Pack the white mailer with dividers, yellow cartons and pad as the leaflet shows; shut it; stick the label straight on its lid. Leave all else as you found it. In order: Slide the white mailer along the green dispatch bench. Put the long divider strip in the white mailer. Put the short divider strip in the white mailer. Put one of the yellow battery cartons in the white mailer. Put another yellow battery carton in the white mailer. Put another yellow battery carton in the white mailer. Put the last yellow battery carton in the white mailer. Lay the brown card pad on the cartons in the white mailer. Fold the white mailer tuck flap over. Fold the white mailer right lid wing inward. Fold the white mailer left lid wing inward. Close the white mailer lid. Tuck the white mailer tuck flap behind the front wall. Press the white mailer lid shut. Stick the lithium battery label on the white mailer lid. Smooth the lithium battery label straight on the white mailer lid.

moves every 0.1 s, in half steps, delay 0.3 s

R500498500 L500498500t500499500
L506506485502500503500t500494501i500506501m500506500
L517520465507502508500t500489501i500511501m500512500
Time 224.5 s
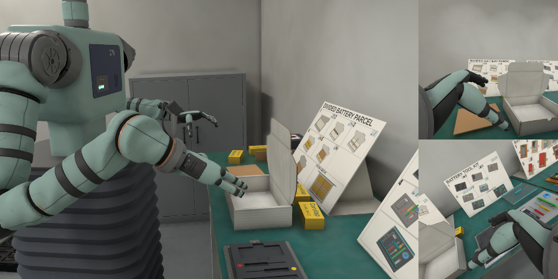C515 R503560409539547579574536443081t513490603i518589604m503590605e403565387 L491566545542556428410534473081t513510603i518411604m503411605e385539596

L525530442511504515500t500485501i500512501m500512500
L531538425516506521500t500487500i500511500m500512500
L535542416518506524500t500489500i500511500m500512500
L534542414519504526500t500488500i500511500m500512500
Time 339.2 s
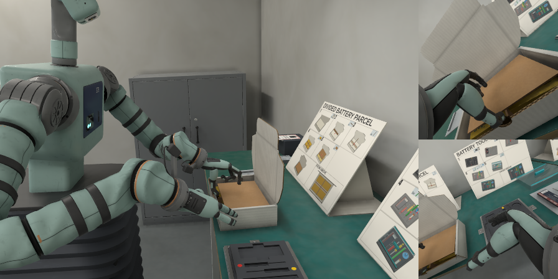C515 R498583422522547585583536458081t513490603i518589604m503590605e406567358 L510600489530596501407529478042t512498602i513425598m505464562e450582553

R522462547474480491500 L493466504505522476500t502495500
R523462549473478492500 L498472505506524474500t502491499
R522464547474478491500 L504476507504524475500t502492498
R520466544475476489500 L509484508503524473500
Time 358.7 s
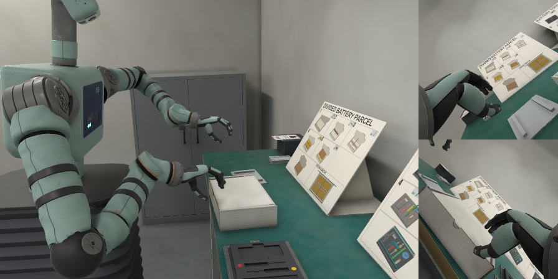C515 R498593466551584520578446531042t513512604i518567605m503566605e437582380 L511578563559579486420559494033t513483604i518438605m503438605e420522614

R505482394500496500500e455392424 L499498507502498499500
R503482395500496500500e450392441
R502482393500496500500e447396454
R501482396500496500500e446406469
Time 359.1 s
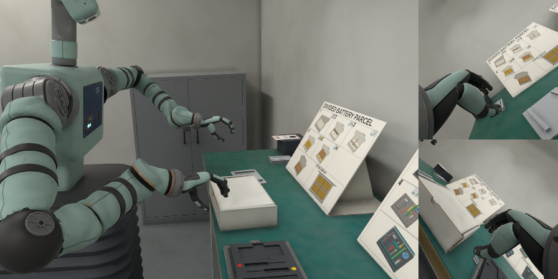C515 R499589443549584523577446535043t513512604i518567605m503567605e430560357 L514580574563577490422562489034t513484604i518437605m503438605e418521614

R500482399498496501500
R498480398
R498480398499498498500
R499480397499498498500
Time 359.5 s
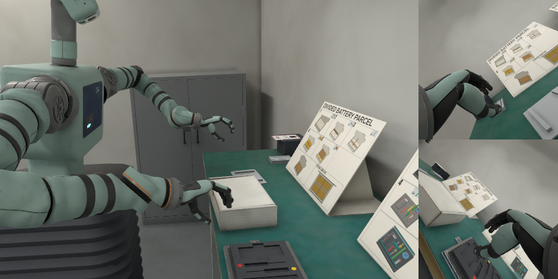C515 R500585420548584525575446537043t513512604i518567605m503567605e418536346 L514579574563577490422562489034t513484604i518437605m504438605e418521614

R498480395
R497478396500500500500
R497478396
R494476400
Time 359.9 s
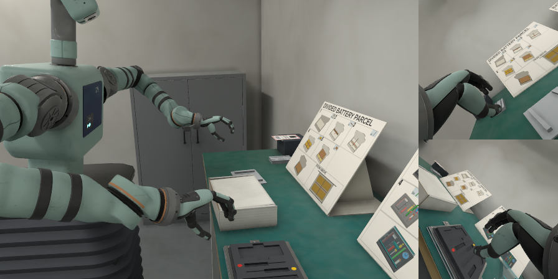C515 R500581397547585526575447540043t513512604i518567605m503567605e403529344 L514579574563577490422562489034t513484604i518437605m503438605e418521614

R493476405e475510505
R491476427e486508503
R489480451
R491488475
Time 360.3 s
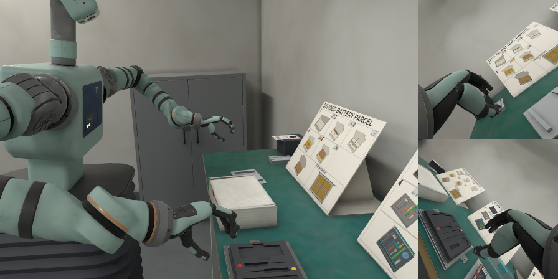C515 R499577374546585526575447540043t513512604i518567605m503567605e393530346 L514579574563577490422562489034t513484604i518437605m503438605e418521614

hold
hold
hold
hold
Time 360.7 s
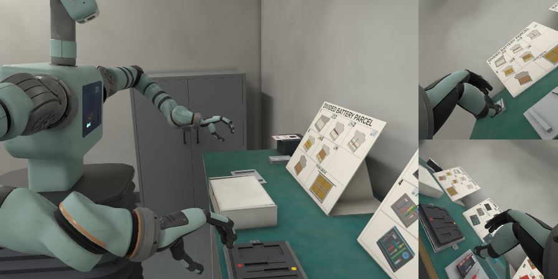C515 R497573362547585526575447540043t513512604i518567605m503567605e391530346 L514579574563577491422562489034t513484604i518437605m504438605e418521614

hold
L497498502
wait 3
B499504495
L498496501 B498514482
B496527465
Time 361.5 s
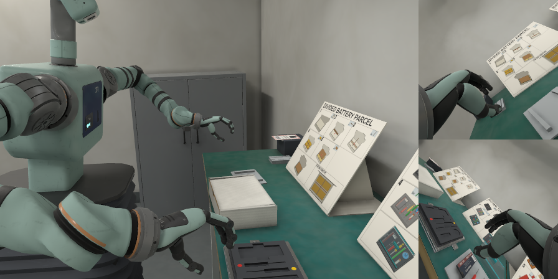C515 R497573362547585525575447540043t513512604i518567605m503567605e391530346 L514579574563577491422562489034t513484604i518437605m504438605e418521614

R497490511497500499500 B494539451
L496502514 B493545443
B494545443
R499498498 B495539450
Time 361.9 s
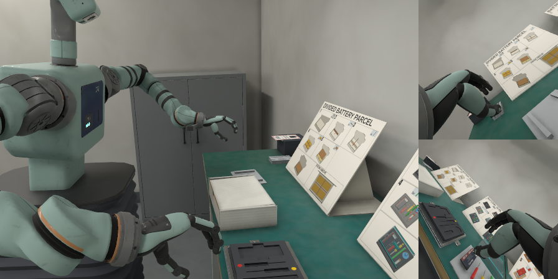C515 R492574361548585524576447537043t513512604i518567605m503567605e382530353 L517579572562577489422562493034t513484604i518437605m504438605e424521618

B496528464
B498514482
hold
hold
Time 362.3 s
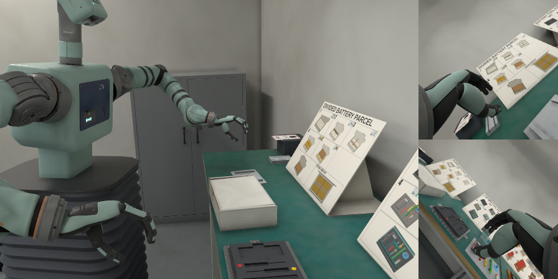C515 R467572368551585514581447524043t513512604i518567605m503567605e358530375 L527579572560577477422562505034t513484604i518437605m503438605e444521630

hold
hold
hold
hold
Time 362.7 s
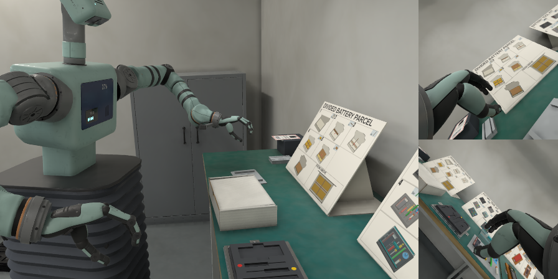C515 R461573368552585512582447520043t513512604i518567605m503567605e354530380 L531579568558577475422562510034t513484604i518437605m503438605e449521632

hold
hold
L509502520501496497500
L521508546500492496500
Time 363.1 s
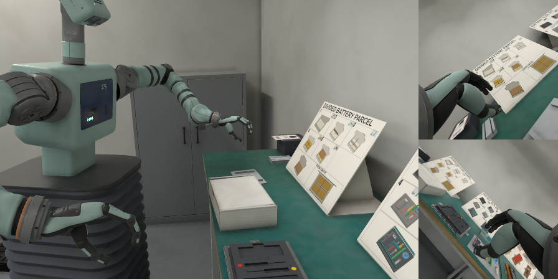C515 R461573368552585512582447520043t513512604i518567605m503567605e354530380 L531579569558577475422562510034t513484604i518437605m504438605e448521632

L530514566499488494500
L540516579500484491500
L542518582500482488500
L540520583502480487500e505524497
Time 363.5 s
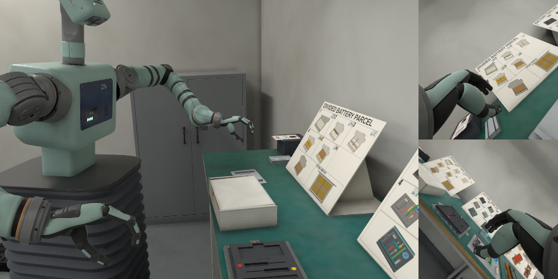C515 R461573368552585512582447520043t513512604i518567605m503567605e354530380 L532580572560577476423563508034t513484604i518437605m504438605e448522632

L540520583503480489500
L542518582503480489500
L541518580503480489500
L541518580503480489500e501558490
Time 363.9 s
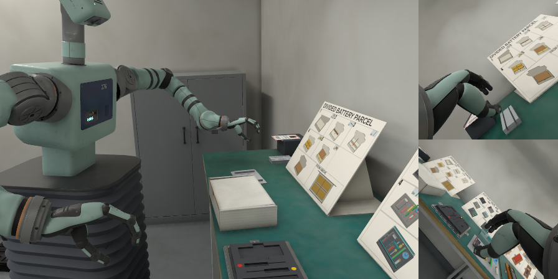C515 R461573368552585512582447520043t513512604i518567605m503567605e354530380 L543585592568571485427569498034t513484604i518437605m503438605e448526632

L540516579503480489500e498570488
L538516575503482489500e499570482
L530514561502486492500e503558480
L519508542503490496500e503540485
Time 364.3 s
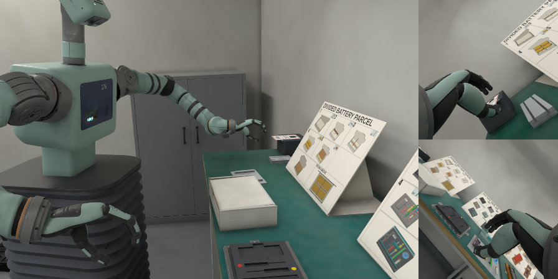C515 R461573368552585512582447520043t513512604i518567605m503567605e354530380 L553590610575566497434574489034t513484604i518437605m503438605e449536631

L510504522
hold
hold
L497496499
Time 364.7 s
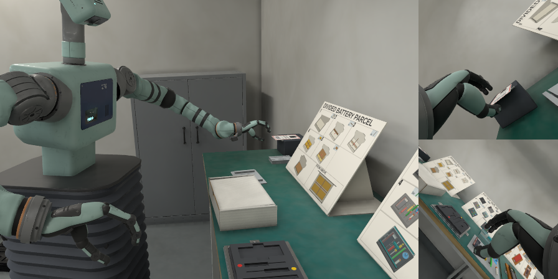C515 R461573368552585512582447520043t513512604i518567605m503567605e354530380 L559593623578562505439578484034t513484604i518437605m503438605e449548627

L500498500t500498500i500502500m500502500
L510506501t500496500i500504500m500504500
L523514503i500504500m500504500e517534477
L530512504t500496500i500504500m500504500
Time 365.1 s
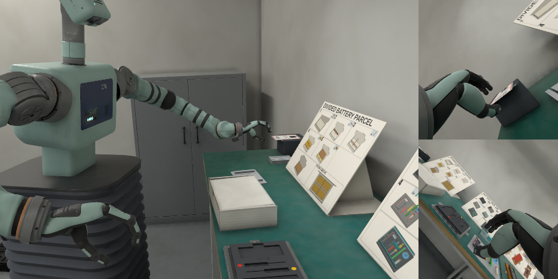C515 R461573368552585512582447520043t513512604i518567605m503567605e354530380 L560593625578562506440578484034t513484604i518437605m504438605e449548627

L531508503t500497500i500504500m500504500
L529502502t500497500i500504500m500504500
L524496502t500497500i500504500m500504500
L514496501t500497500i500504500m500504500
